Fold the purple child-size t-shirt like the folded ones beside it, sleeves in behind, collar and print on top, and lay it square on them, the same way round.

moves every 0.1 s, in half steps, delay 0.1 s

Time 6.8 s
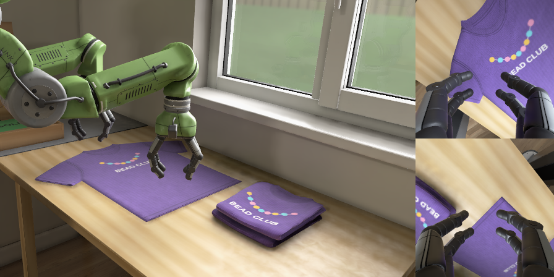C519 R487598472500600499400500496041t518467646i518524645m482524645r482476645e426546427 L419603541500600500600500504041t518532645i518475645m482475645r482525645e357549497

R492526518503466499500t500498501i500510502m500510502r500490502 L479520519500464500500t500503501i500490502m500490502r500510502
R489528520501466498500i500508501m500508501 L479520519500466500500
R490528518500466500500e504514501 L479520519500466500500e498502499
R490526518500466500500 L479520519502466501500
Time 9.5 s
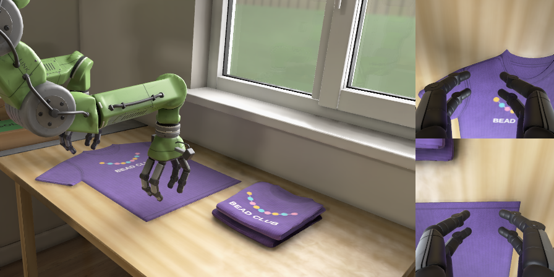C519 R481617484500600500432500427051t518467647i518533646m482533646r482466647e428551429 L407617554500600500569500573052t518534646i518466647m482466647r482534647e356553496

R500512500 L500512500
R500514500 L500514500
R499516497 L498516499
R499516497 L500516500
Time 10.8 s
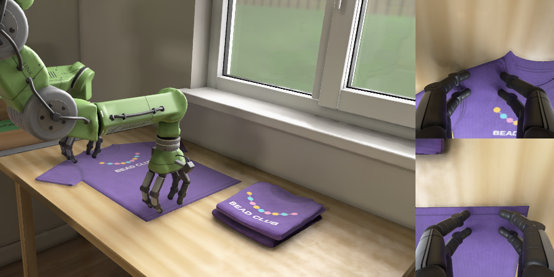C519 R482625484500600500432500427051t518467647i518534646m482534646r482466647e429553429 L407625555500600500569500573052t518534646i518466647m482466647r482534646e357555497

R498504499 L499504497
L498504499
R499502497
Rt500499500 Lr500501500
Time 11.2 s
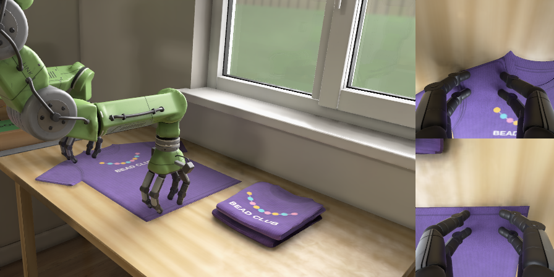C519 R482625484500600500432500427051t518467647i518533646m482534646r482466646e429553429 L407625555500600500569500573052t518534646i518466647m482466646r482534646e357555497

hold
Rt500503500i500498500m500498500r500503500 Lt500498500i500503500m500503500r500498500
Rt500505500i500496500m500496500r500505500 Lt500495500i500505500m500505500r500496500
Rt500505500m500495500
Rt500505500i500495500r500505500 Lt500495500i500505500m500505500r500496500
Rt500505500i500496500m500495500r500505500 L499504497t500495500i500505500m500505500r500496500
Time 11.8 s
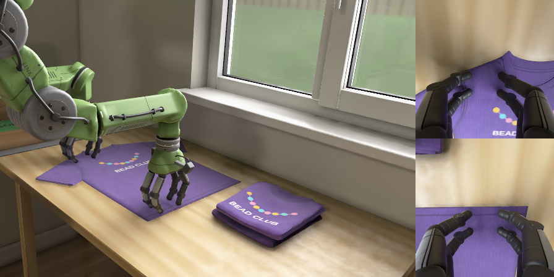C519 R482625484500600500432500427044t518471647i518531646m482530646r482470646e429553429 L407625555500600500569500573044t518530646i518470647m482469646r482531646e357555497

Rt500505500i500496500m500495500r500505500 Li500505500r500496500
Rt500505500i500496500r500505500 Lt500495500i500505500m500505500r500496500
Rt500505500i500496500m500496500r500505500 Lt500495500i500505500r500496500
Rt500505500i500496500m500496500r500505500 Lt500495500i500505500m500504500r500496500
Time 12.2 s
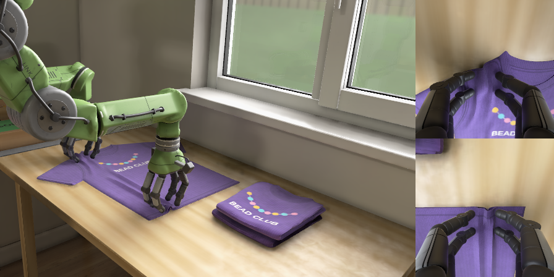C519 R482625484500600500432500427034t518476647i518526646m482526646r482475646e429553429 L407625555500600500569500573034t518525646i518475647m482474646r482527646e357555497

Rt500505500i500496500m500496500r500505500 Lt500495500i500505500m500504500r500496500
Rt500505500i500496500m500496500r500505500 Lt500495500i500505500m500504500r500496500
Rt500505500i500496500m500496500r500505500 Lt500495500i500505500m500504500
Rt500505500i500496500m500496500r500505500 Lt500495500i500505500m500504500r500496500
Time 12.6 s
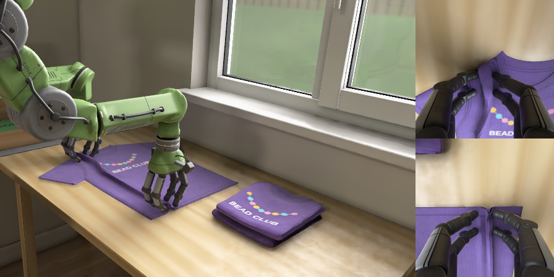C519 R482625484500600500432500427023t518482647i518522646m482522646r482481646e429553429 L408625555500600500569500573023t518519646i518481646m482478646r482523646e357555497

Rt500505500i500496500m500496500r500505500 Lt500495500i500505500m500504501r500497501
Rt500505500i500496500m500496500r500505500 Lt500495500i500505500m500504501r500497501
Rt500505500i500496500m500496500r500505500 L499504497500498500500t500495500i500505500m500504500r500496500
Rt500505500i500496500m500496500r500505500 Lt500495500i500505500m500505500r500495500
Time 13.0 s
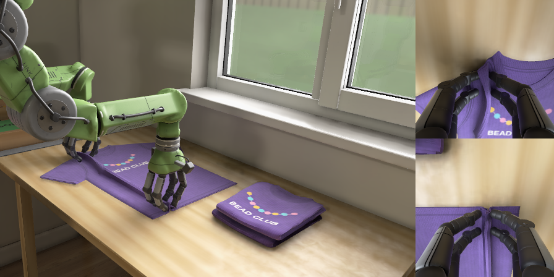C519 R482625484500600500432500427014t518488647i518518646m482517646r482486646e429553429 L408625555500600500568500573011t518513647i518486647m482483647r482519647e357555497

Rt500505500i500496500m500495500r500505500 Lt500495500i500505500m500505500r500495500
Rt500506500i500496500m500495500r500505500 Lt500495500i500505500m500504500r500496500
Rt500506500i500496500m500495500r500505500 Lt500495500i500505500m500505500r500496500
Rt500506500i500495500m500494500r500505500 Lt500495500i500506500m500505500r500496500
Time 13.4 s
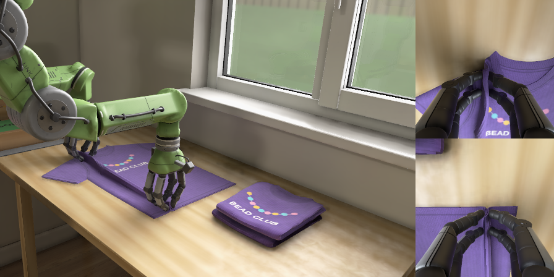C519 R482625484500600500432500427005t518494647i518514647m482514647r482491647e429553429 L408625555500600500568500573003t518509647i518490647m482488646r482514646e357555497

Rt500506499i500494500m500494500r500505500 Lt500499499i500502499m500505500r500496500
Rt500502498i500493499m500493499r500506499 Lm500505500r500496500
Rt500501498i500498499m500496498r500507499 Lm500505500r500495500
Rt500511496i500488495m500487495r500511495 Lm500506500r500495500
Rt500523489i500472485m500471484r500527484 Lt500499500m500501500r500494500
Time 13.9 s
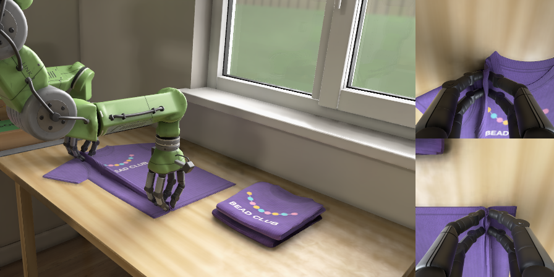C519 R482625484500600500432500427004t518494648i518513648m482513648r482493648e429553429 L408625555500600500568500573003t518509647i518491647m482492647r482511647e357555497

Rt500531480i500459473m500458471r500539470 Lt500488495i500517492m500517491r500483492
Rt500532477i500456469m500455467r500541467 Lt500477487i500532481m500533479r500468480
Rm500455468 Lt500469480i500542469m500544467r500458468
Lm500543467
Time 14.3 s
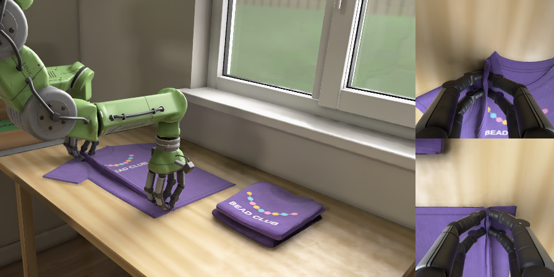C519 R482625484500600500432500427001t518497647i518514647m482512647r482495647e429553429 L408625555500600500568500573001t518508646i518491647m482492647r482509647e357555497

hold
Lm500543468
hold
Lr500459470
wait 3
R500494500 L500496500
R501486503 L501486503
R505478504 L503478505
R505472504 L504472506
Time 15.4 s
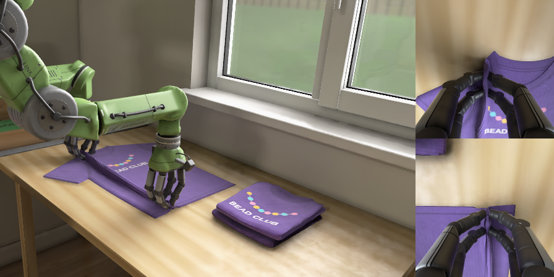C519 R482623485500600500432500427001t518497647i518514647m482512647r482495647e429553430 L408623555500600500568500573000t518508646i518491646m482492647r482509647e357555497

R506468506 L504468506
R506466506 L506466506
R510464509 L506466508
R510464509 L509464511
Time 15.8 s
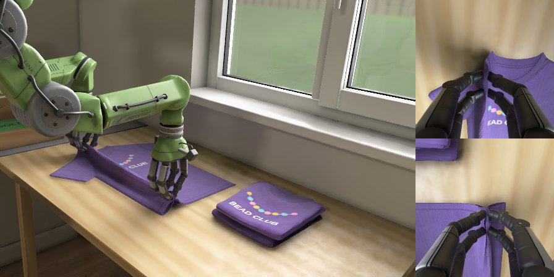C519 R484617486500600500432500427001t518497647i518514647m482512647r482495647e430552431 L409617557500600500568500573000t518508646i518491646m482492647r482509647e358554499

R511462512 L511462512
R513462513 L513462513
R514460515 L512462514
R514460515 L512460514
